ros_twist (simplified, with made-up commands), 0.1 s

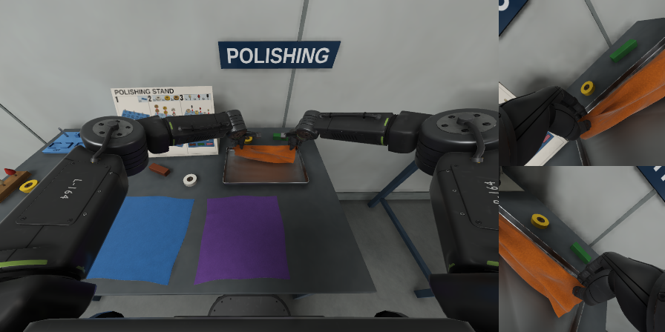R 663 -179 93, 0 0 -100, 100 -2 0, 1, tips 14 33 103, 17 47 105, 4 47 105, -11 42 103, -24 44 92. L 668 32 94, 0 0 -100, -100 1 0, 2, tips 14 -34 103, 17 -49 105, 3 -49 105, -10 -44 103, -24 -46 92. Base. Head 0 48. Camera 134 -1 566, 67 0 -75, 0 -100 0

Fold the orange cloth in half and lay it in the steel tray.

right_twist: {linear: {x: -0.007, y: -0.001, z: 0.066}, angular: {x: 0.00, y: 0.00, z: 0.00}}
right_gripper: {position: 0.000}
right_thumb: {thumb_x: 0.000, thumb_y: 0.000, thumb_z: 0.000}
right_index: {index_x: 0.000, index_y: 0.000, index_z: 0.000}
right_middle: {middle_x: 0.000, middle_y: 0.000, middle_z: 0.000}
right_ring: {ring_x: 0.000, ring_y: 0.000, ring_z: 0.000}
right_little: {little_x: -0.001, little_y: -0.010, little_z: 0.000}
left_twist: {linear: {x: -0.006, y: 0.004, z: 0.060}, angular: {x: -0.01, y: -0.02, z: 0.05}}
left_gripper: {position: 0.000}
left_thumb: {thumb_x: 0.000, thumb_y: 0.000, thumb_z: 0.000}
left_index: {index_x: 0.000, index_y: 0.000, index_z: 0.000}
left_middle: {middle_x: 0.000, middle_y: 0.000, middle_z: 0.000}
left_ring: {ring_x: 0.000, ring_y: 0.000, ring_z: 0.000}
left_little: {little_x: 0.000, little_y: 0.000, little_z: 0.000}
cmd_vel: {linear: {x: 0.000, y: 0.000}, angular: {z: 0.00}}
head: {pan: 0.00, tilt: 0.00}
